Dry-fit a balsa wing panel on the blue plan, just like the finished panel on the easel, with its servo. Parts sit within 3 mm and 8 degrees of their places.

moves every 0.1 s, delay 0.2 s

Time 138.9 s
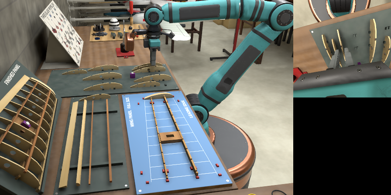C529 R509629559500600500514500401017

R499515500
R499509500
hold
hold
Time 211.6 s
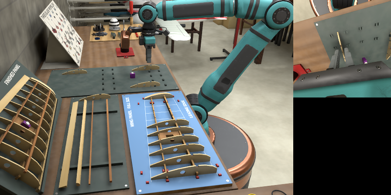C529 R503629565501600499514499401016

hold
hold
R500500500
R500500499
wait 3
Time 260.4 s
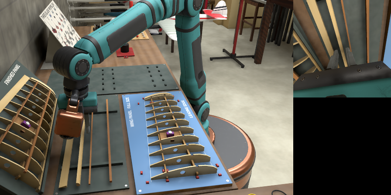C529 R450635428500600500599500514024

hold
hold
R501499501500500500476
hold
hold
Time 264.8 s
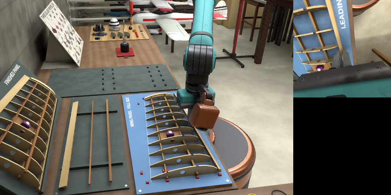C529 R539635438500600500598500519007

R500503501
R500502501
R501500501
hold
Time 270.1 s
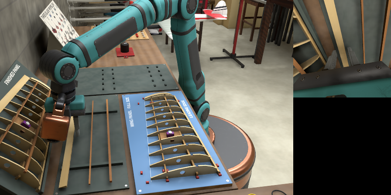C529 R440636427500600500599500515034

R501498501500500500465
hold
hold
hold
hold
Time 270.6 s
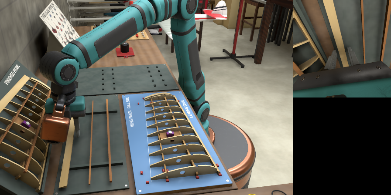C529 R440636426500600500599500514029

hold
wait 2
R501493501
R501486501
R502476501
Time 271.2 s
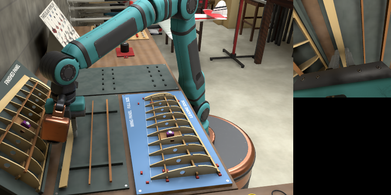C529 R440636426500600500599500514019

R505470502
R515470503500500501500
R527474504500501502500
R540485505500502503500
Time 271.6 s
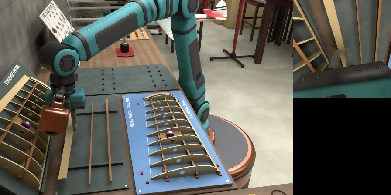C529 R442627427500600500599500514019

R548492506500503504500
R555498507500503504500
R559498507499503504500
R560498507499503504500
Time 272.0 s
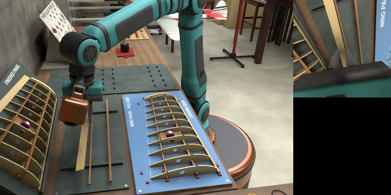C529 R458623428495600501599505511019

R560498507499503504500
R558499507499502504500
R556500507499502504500
R550504506499502503500
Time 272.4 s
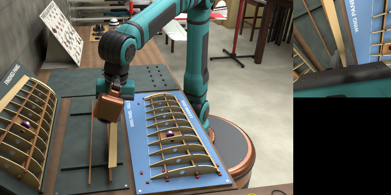C529 R480623431489599500599511507019

R543509505500502503500
R529518504500502502500
R517524503
R507523502
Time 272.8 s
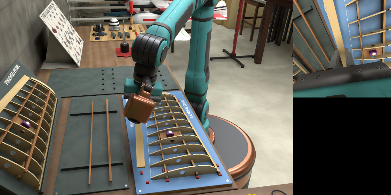C529 R496627432484599500599516505019

R503516501
R501507501
hold
R500499501
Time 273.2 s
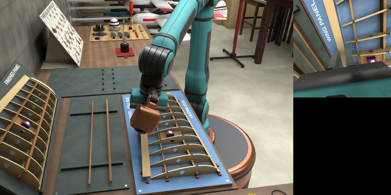C529 R498634432484599500599516504019

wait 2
R501503501
R502507502
R502507502
R503503501499500499500
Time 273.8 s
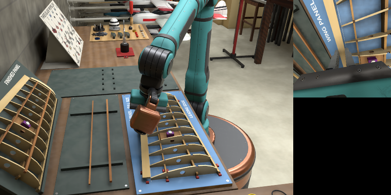C529 R498635432484599500599516504019

R502500501499500495500
R501500501500500491500
R500502501501500488500
R500502501501500489500
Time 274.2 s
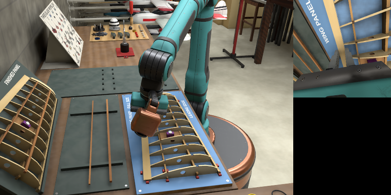C529 R499636433488599499599512504019

R501501501500500493500
hold
hold
R501499501500500500500
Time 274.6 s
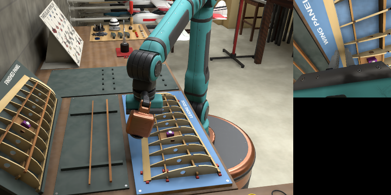C529 R498637433500600500600500504019

hold
R501499501500500500510
R501499501500500500508
hold
hold
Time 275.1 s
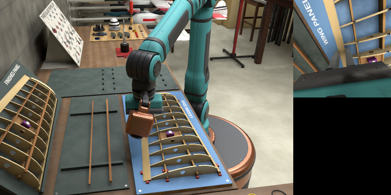C529 R498637433500600500600500504029

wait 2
R500493500
R500485500
R496474501
R491468501500499500490
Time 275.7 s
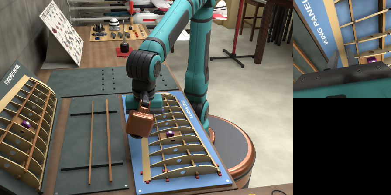C529 R498635432500600500600500504027

R477472500500498500500
R464482498500496500500
R452492498500495500500
R448497497500494501500
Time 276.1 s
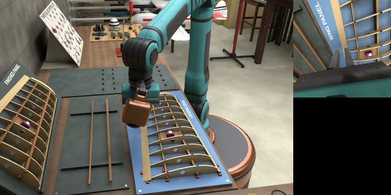C529 R493626432500600500600500506017

R452502498500495501500
R461507499500496501500
R475510500
R487511500
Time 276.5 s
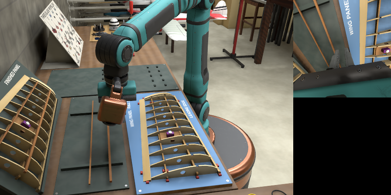C529 R475626431500600500599500513017

R496507501
hold
hold
hold
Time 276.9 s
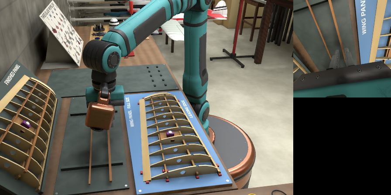C529 R469630431500600500599500514017

R501502501
R501507501
R501512501500499500500
R501514501
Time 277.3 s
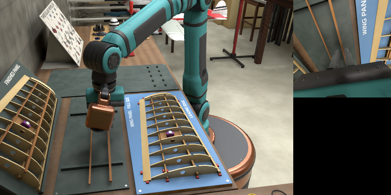C529 R470632431500600500599500514017

R502512501
R502509501
R501505501
hold
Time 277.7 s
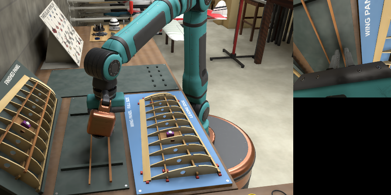C529 R470636431500600500599500515017

hold
R501498501500500500483
hold
hold
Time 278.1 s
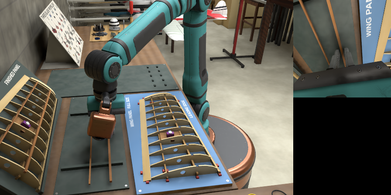C529 R470637431500600500599500515009

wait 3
R501492501
R501485501
R502474501
R506469502500500499500
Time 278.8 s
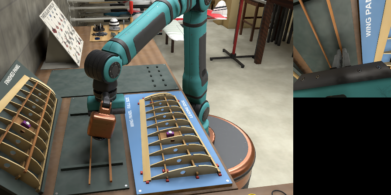C529 R470635431500600500599500515005

R518470503500500498500
R531477504500500497500
R544487505500500496500
R552494506500500494500
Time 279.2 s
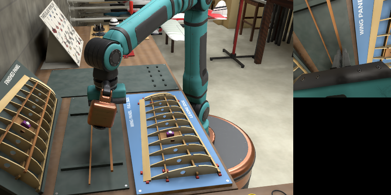C529 R475625431502600500599498515005

R558498506500500493500
R561498506500500493500
R563499507500500493500
R563499507500500492500
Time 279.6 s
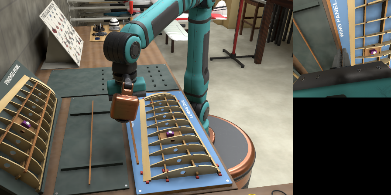C529 R496624433509600501598491515005

R559499507499500492500
R554500506499500493500
R544506505500500495500
R534513504500500496500
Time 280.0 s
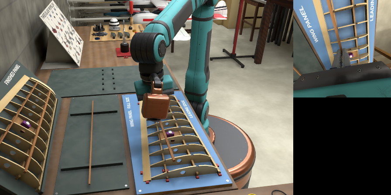C529 R515624435516599500598484515005

R520516503
R510513502
R503507501
R501503501
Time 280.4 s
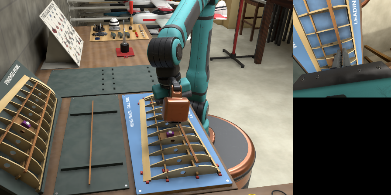C529 R526629436521598500597480515005

hold
hold
hold
R501501501
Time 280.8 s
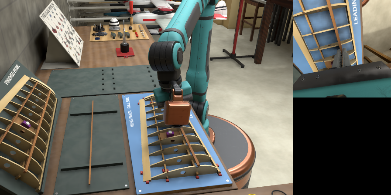C529 R526630436521598500597480515005

R501503501
R500503501
hold
R499499501
R499499501
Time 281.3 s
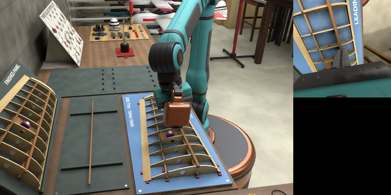C529 R526631436521598500597480515005

R499500500499500505500
R500501501498500511500
R501502501497500516500
R501501501497500516500
